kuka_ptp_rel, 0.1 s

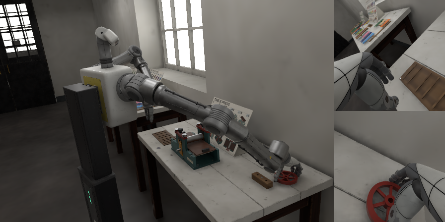R joints 32 69 -82 49 2 16 112, 597 -662 23, 5 20 -98, 97 -26 0, 104, tips 8 -18 129, 25 113 134, 7 114 135, -11 112 131. L joints 97 47 -128 123 -122 76 -15, 453 278 163, 0 0 -100, -51 -86 0, 38, tips 14 -24 134, 25 -78 136, 6 -78 136, -11 -78 131. Torso joints 852. Base. Camera -517 -1253 794, 56 77 -31, 78 -61 -11

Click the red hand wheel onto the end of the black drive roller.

R: PTP_REL {A1 0.00, A2 -0.09, A3 0.00, A4 -0.07, A5 0.01, A6 -0.01, A7 -0.02}
R: GRIP(103.6)
R: SET_thumb({thumb_x 0.6, thumb_y 2.8, thumb_z 1.4})
L: GRIP(38.0)
